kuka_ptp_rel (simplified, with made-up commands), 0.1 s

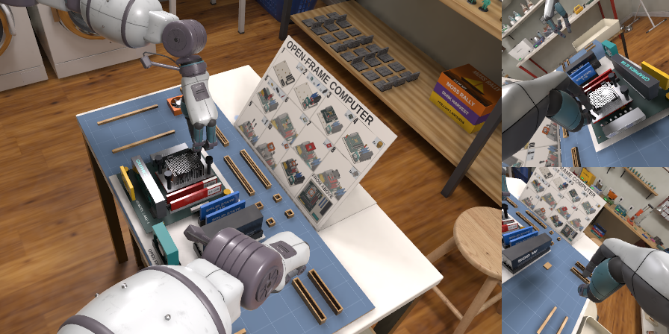R joints 138 69 -129 100 -93 36 -166, 751 -428 182, 0 0 -100, 95 32 0, 8, tips 21 38 153, 23 79 155, 8 55 93. L joints 99 34 -84 83 103 -57 -45, 774 24 103, 0 1 -100, -8 100 0, 4, tips 23 -46 152, 35 -72 154, 8 -69 153. Torso joints 469. Camera 501 -738 926, 33 58 -75, 91 -41 8

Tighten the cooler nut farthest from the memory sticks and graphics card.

R: PTP_REL {A1 0.00, A2 -0.01, A3 -0.01, A4 0.04, A5 -0.06, A6 0.01, A7 0.07}
L: PTP_REL {A1 -0.04, A2 -0.16, A3 0.11, A4 -0.34, A5 0.29, A6 -0.47, A7 -0.64}
L: GRIP(0.0)
